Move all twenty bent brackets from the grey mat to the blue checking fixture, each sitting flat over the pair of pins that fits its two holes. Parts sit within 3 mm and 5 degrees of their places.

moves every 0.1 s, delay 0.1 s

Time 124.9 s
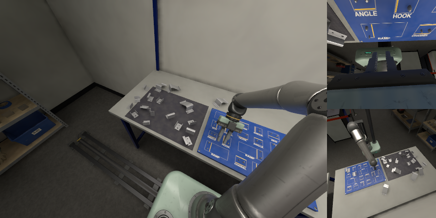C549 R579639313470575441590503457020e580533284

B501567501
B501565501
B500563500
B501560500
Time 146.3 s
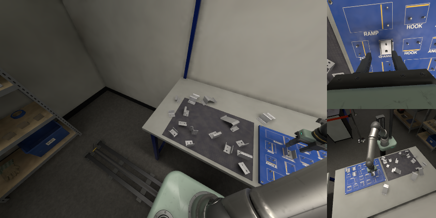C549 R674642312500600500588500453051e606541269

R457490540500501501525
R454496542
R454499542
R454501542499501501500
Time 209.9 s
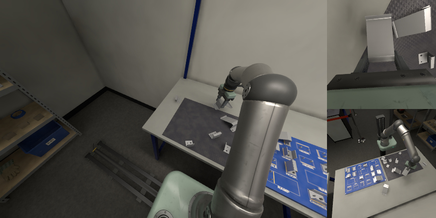C549 R601638376499600498510498401057e568542302

R523496444500510500500
R523497443500510499500
R523499444499510499500
R523500444499511500500
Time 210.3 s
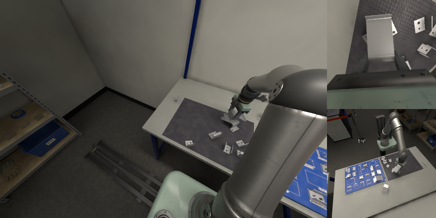C549 R612637351500600499495499400057e569532287

R523500444500511500500
R523499444500510500500
R523500444500510500500
R523501444500510500500
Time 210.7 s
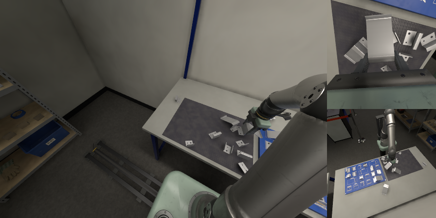C549 R623637326499600499478499402057e570526275

R523501444500510499500
R523502444500510499500
R523503444500509500500
R523505444500508500500
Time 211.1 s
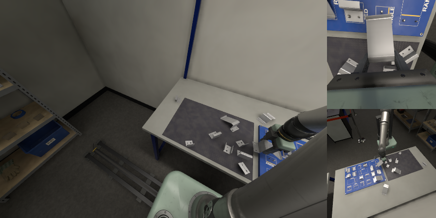C549 R634638301500600500464500407057e572523265

R523507445499508500500
R520510451499507500500
R516514460500505500500
R511516474500503499500
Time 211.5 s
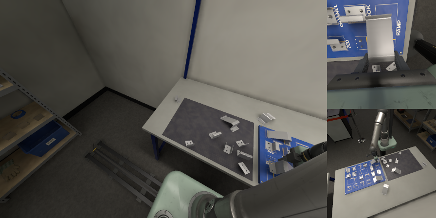C549 R643643279500600500454500411057e578524262

R506516488
R502510496
hold
hold
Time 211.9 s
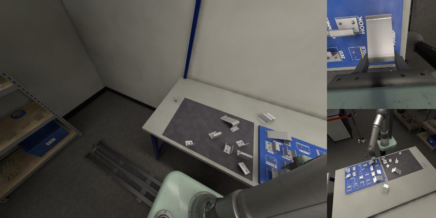C549 R645647276500600500454500411057e581525263

hold
R500506501500501501500
R499511501
R500512500
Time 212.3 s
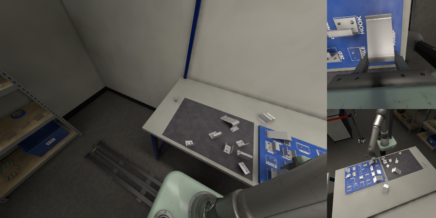C549 R644650276499600500453500412057e582526264

R499509500
R500507500
R500506500
hold
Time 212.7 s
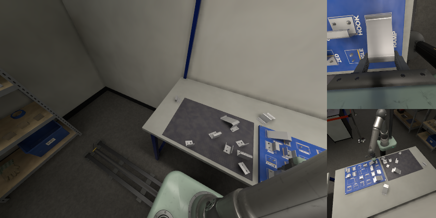C549 R644653276499600500453500412057e585527265

hold
hold
R500500501500500500512
hold
R500500500
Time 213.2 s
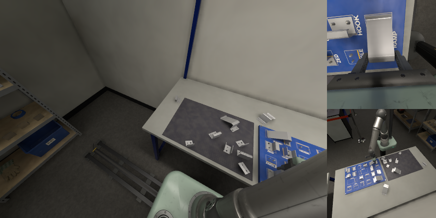C549 R644653276500600500453500412069e585527266

hold
R500493500
R500480500
R489473507500498500500
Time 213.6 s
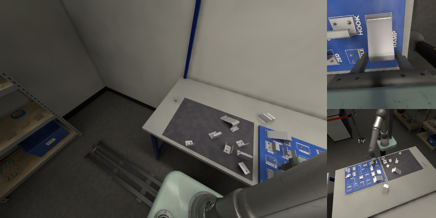C549 R644649276500600500453500412069e582526264

R471474519500496500500
R457481530500493500500
R452490536500492500500
R451497540500491500460
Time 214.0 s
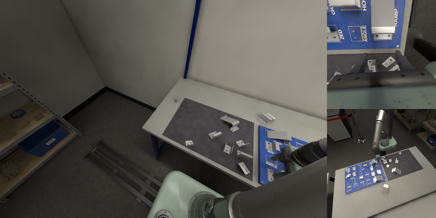C549 R628641288500600500461500408069e568520258

R450500541500490501460
R449501538500489501465
R447501534500489500500
R443502528500489500500
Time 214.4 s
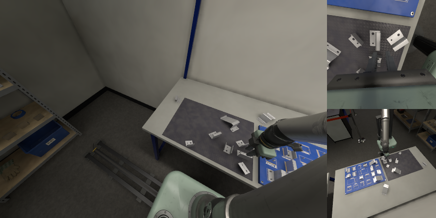C549 R604641304500600500477500403020e560519257

R441502521500488500500
R439502515501489501500
R437502510501490501500
R436503507500490500500
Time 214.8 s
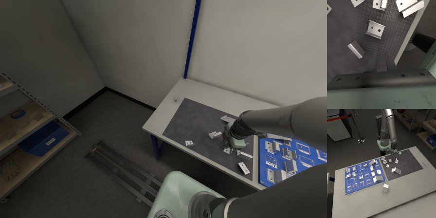C549 R577642311500600500494500400020e553518253

R436503506500491500500
R440503507500492501500
R446504509500493501500
R458506509500495501500
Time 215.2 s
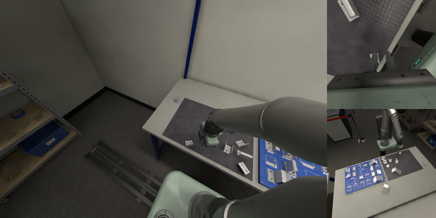C549 R550644314501600500507500400020e549518253

R474509507
R487508505
R495504503
hold
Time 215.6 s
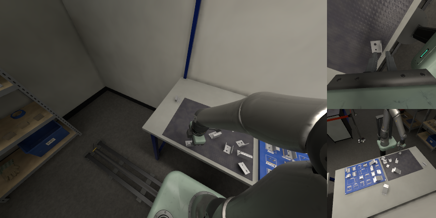C549 R542646316500600500508500400020e548518258

hold
hold
hold
R500514499
R500528499
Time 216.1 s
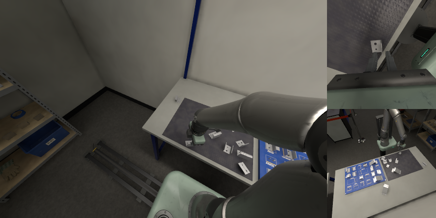C549 R542649316500600500508500400020e548519261

R500530500500499500500
R500523499
R501513499
hold
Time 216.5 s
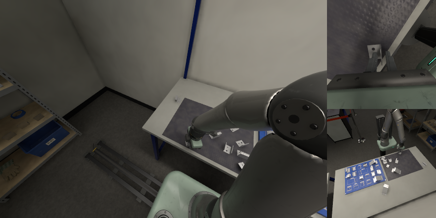C549 R542659315500600500509500400020e548522271

R500500500
R500499500500500500480
hold
R500500500
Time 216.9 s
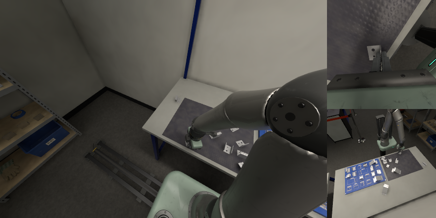C549 R542659315500600500509500400001e548522271

hold
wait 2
R502487500500501500500
R508473499500502500500
R525467497500504500500
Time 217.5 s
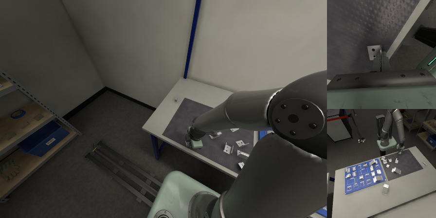C549 R543655315500600500508500400001e549520264

R542467495500506500500
R553474494500508500500
R559482493500509500500
R562489493499509500500
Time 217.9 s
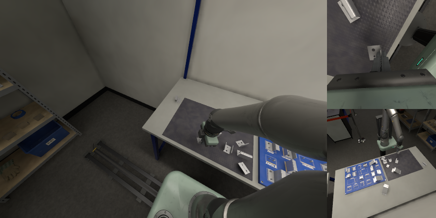C549 R563642314500600501498501400001e552517252

R563494492499509500500
R564497491500510499500
R564499488500511499500
R563500485500511499500
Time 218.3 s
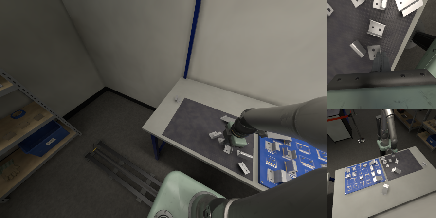C549 R591639310499600500483500401001e557518255

R562502484500511499500
R561502481500510499500
R561503479499510500500
R561505479499510500500
